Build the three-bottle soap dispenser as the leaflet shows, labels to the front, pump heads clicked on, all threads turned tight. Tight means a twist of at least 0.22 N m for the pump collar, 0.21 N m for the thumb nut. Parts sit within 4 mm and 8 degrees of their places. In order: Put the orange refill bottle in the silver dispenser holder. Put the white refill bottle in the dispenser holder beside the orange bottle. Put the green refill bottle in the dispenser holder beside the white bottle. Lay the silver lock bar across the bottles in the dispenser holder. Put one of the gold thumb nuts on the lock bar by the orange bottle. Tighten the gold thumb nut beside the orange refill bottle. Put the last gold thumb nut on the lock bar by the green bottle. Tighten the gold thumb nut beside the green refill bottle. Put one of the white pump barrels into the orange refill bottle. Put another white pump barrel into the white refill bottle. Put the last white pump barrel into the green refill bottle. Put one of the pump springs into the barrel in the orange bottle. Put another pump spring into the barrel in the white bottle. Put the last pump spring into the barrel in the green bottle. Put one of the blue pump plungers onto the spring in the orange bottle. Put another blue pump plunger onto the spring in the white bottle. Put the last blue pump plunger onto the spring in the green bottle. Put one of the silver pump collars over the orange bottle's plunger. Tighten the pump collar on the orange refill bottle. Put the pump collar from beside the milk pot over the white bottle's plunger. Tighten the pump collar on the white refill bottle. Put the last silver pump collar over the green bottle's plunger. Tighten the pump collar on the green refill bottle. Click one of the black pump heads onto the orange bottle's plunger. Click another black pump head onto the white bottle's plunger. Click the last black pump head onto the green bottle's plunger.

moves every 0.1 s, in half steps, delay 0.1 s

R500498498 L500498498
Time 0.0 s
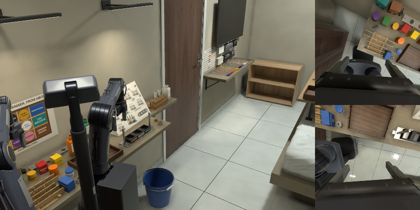C524 R443672569500600500531500595110e438618491 L337664493500600500531500595110e368620423

R500494498 L500494498
R500482498e500484500 L500482498e500484500
R500466498e500466500 L501466496e500466498
R500450498e500454500 L503452497e500454500
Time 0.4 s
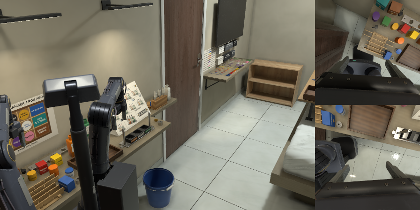C524 R443670569500600500531500595110e438617491 L337661493500600500531500595110e368620423

R501446496e500454500 L502446498e500456502
R501446496e500456500 L500446498e500456502
R500452498e500458500 L500452498e500458500
R500456498e500456500 L501458496e500456498
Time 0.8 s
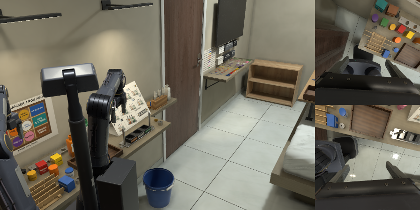C524 R443659569500600500531500595110e438608491 L337651493500600500531500595110e368610423

R500458498e500456500 L500458498e500456500
R501458496e500456500 L500458498e500456500
R500460498e500456498 L500460498e500456498
R500472498e500460498 L501472496e501458496
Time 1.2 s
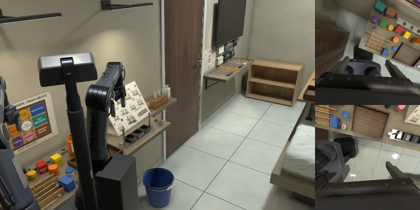C524 R443651569500600500531500595110e438599491 L337642493500600500531500595110e368601423

hold
hold
hold
hold
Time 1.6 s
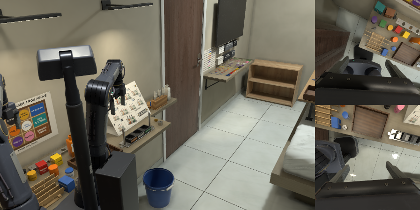C524 R443649569500600500531500595110e438593491 L337640493500600500531500595110e368596423

hold
B500499500
B498496500
B497494500
hold
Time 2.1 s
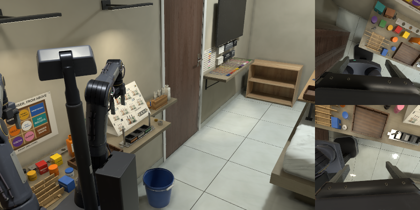C524 R443648570500600500531500595110e438594492 L337640493500600500531500595110e369596423

B499498500
B500499500
B500498500
B499497500
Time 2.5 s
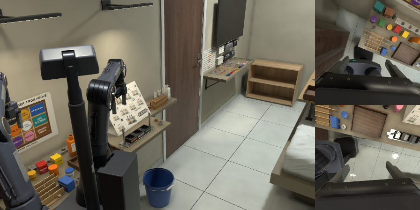C524 R444648571500600500531500595110e439594493 L339640495500600500531500595110e370596424

B498496500
B498495500
R503498497 B498494500
B497493500
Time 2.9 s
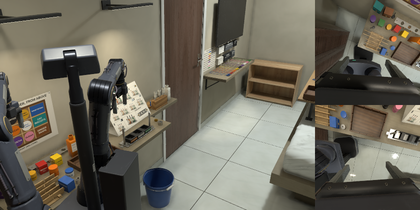C524 R445648572500600500531500595110e440594494 L340640496500600500531500595110e371596426

B497493500
B497493500
B497492500
B496491500
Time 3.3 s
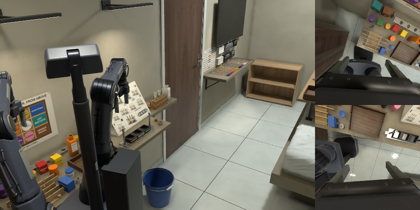C524 R447648574500600500531500595110e442594496 L342640498500600500531500595110e373596428

B496490500
B496490500
B496490501
B496490501
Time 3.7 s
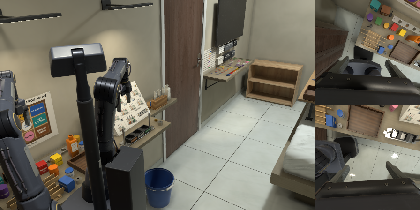C524 R450648578500600500531500595110e445594500 L344640501500600500531500595110e375596431

B496489500
B495489500
B495490500
B495490500
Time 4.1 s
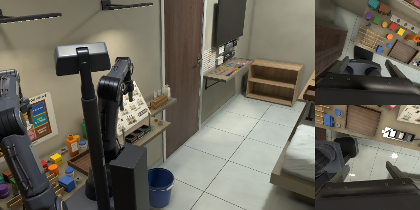C524 R453648581500600500531500595110e448594503 L347640505500600500531500595110e379596435

B496490500
B496490500
B496490500
B496490500
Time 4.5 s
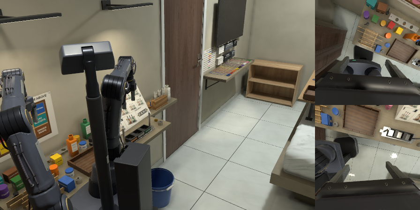C524 R456648584500600500531500595110e451594506 L350640508500600500531500595110e382596438

B497491500
B497492500
B497492500
B497493500
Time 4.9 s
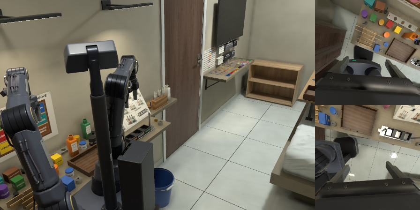C524 R458648588500600500531500595110e453594510 L353640511500600500531500595110e384596441

B497493500
B497494500
B498495500
B499496500
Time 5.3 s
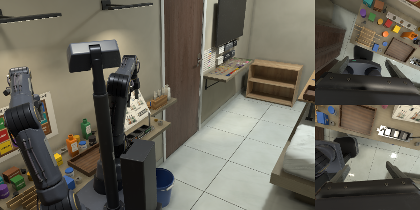C524 R460648590500600500531500595110e455594512 L355640514500600500531500595110e386596444

B499497500
hold
B499499500
hold
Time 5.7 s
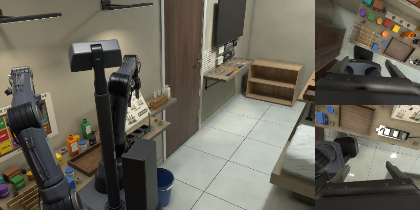C524 R461648591500600500531500595110e456594513 L356640515500600500531500595110e387596445

hold
hold
hold
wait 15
R484508499500502500462
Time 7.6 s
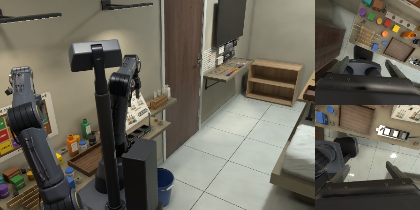C524 R461648591500600500531500595110e456594513 L356640515500600500531500595110e387596445

R465518503500504500500
R435536508500508500500
R409548513500510500500
R390558515500512500500
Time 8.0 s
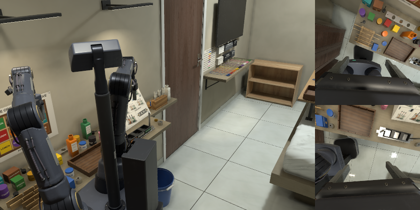C524 R454652592500600500534500594107e456593514 L356640515500600500531500595110e387596445

R386560514502512500500
R386562514502514500500
R386562516502514502500
R384564516500514502500
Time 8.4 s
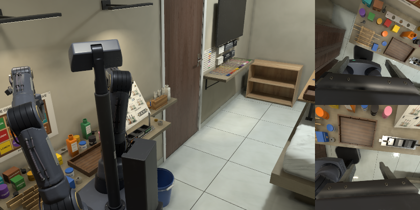C524 R431665596501600500542500591072e456593522 L356640515500600500531500595110e387596445

R382564515500512502500
R384562516502512502500
R384562518502514502500
R382562517502514500500
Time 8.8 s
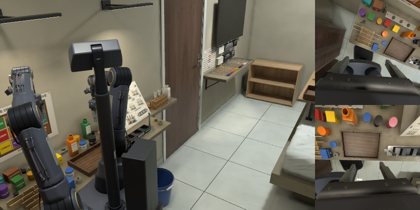C524 R408678599501600499550500586072e453594541 L356640515500600500531500595110e387596445

R384562516502514500500
R384562516502512502500
R382562517502512502500e436558607
R386560516502512502500e429562593
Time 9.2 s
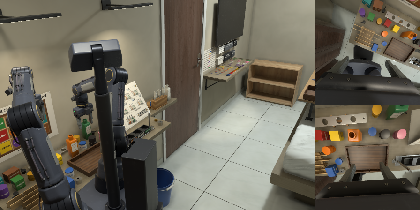C524 R384691602501600499558500581072e444602564 L356640515500600500531500595110e387596445

R394556516502514500500e424562576
R422542512502510500500
R447528507502506500500
R474512505
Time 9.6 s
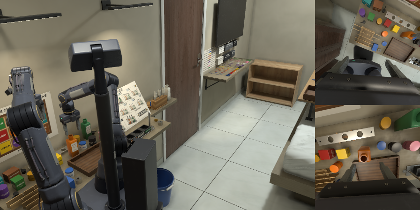C524 R363703605501600499565500576072e430613579 L356640515500600500531500595110e387596444

hold
hold
hold
hold
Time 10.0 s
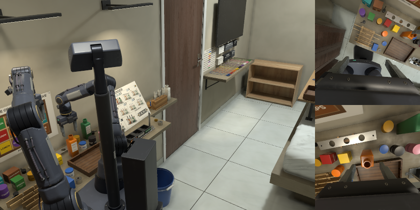C524 R359705606501600500566500575072e427615581 L356640515500600500531500595110e387596444

hold
R503498497
R503496495
hold
hold
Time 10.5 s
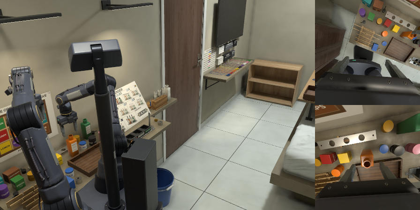C524 R359704606500600500566500575072e427615580 L356640515500600500531500595110e387596444

hold
R500516498500502502500
R501534496
R503552497500504500500
R503558497
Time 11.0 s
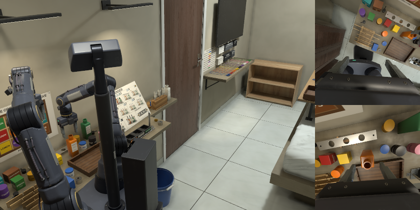C524 R359708606500600500566500575072e426616581 L356640515500600500531500595110e387596444

R503556497500502500500
R501544496500502502460
R501524496502502502460
R503508497502502500460
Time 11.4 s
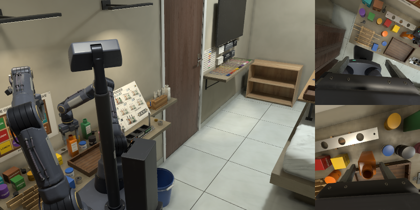C524 R359719606500600499568501573072e424620584 L356640515500600500531500595110e387596444

R500498498500500500460
R500498498500500500460
R500498498500500500490
R503494497500500500490
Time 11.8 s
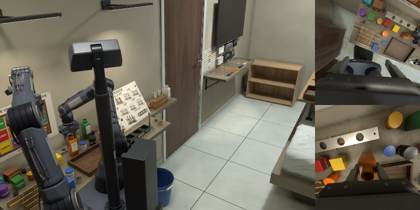C524 R359720606500600500568501573049e423620585 L356640515500600500531500595110e387596444

R502480498500500500490
R502460498
R508436500
R520422504e533472481
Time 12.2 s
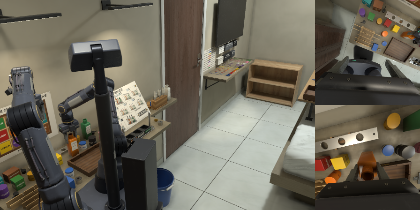C524 R360717606500600500568500573049e424619583 L356640515500600500531500595110e387596444

R549422519500498500500
R581430534500496500500
R601442543500496500500
R609450544500496498500
